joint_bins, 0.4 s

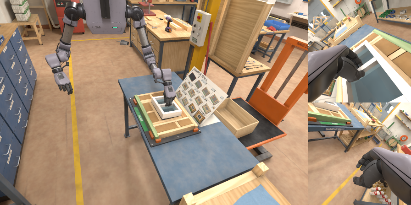R joints -11 24 127 35 -77 -14, 400 -291 161, 0 0 -100, 87 50 0, 29, tips 15 25 124, 22 69 126, 5 68 125, -11 40 66, -27 38 60. L joints 7 17 91 14 -57 11, 535 388 89, 6 -5 -100, -99 -15 -5, 8, tips 15 -36 124, 22 -60 125, 5 -60 125, -12 -43 56, -28 -40 51. Torso joints 615. Base. Camera 1449 35 894, -74 21 -64, 21 97 8

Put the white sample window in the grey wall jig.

128 128 128 128 128 128 76 128 128 128 128 128 128 128 128 128 128 128 128 128 128 128 131 124 120 124 130 123 0 129 128 128 128 128 128 128 129 127 128 128 128 128 128 128 128 128 128 128
